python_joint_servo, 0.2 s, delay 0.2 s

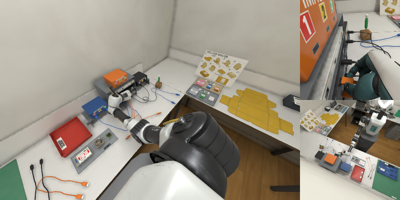R joints 32 3 49 -54 -64 134, 612 -398 120, 61 -23 -75, -26 -96 9, 1, tips 13 39 123, 15 63 126, 7 45 63, -10 43 56, -22 41 51. Torso joints 448. Base. Head -50 48. Camera 40 -63 749, 43 -51 -74, -77 -64 0
arm.servo_j([0.552, 0.060, 0.862, -0.944, -1.110, 2.344])
arm.gripper.move(0.001)
arm.move_thumb(0.013, 0.039, 0.123)
arm.move_index(0.015, 0.063, 0.126)
arm.move_middle(0.007, 0.045, 0.063)
arm.move_ring(-0.010, 0.043, 0.056)
arm.move_little(-0.022, 0.041, 0.051)
torso.move(0.448)
base.move(0.000, 0.000, 0.000)
head.move(-0.871, 0.838)

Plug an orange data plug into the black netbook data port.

arm.servo_j([0.576, 0.059, 0.807, -0.973, -1.096, 2.405])
arm.gripper.move(0.000)
arm.move_thumb(0.026, 0.076, 0.102)
arm.move_index(0.026, 0.017, 0.097)
arm.move_ring(-0.010, 0.042, 0.056)
head.move(-0.868, 0.839)
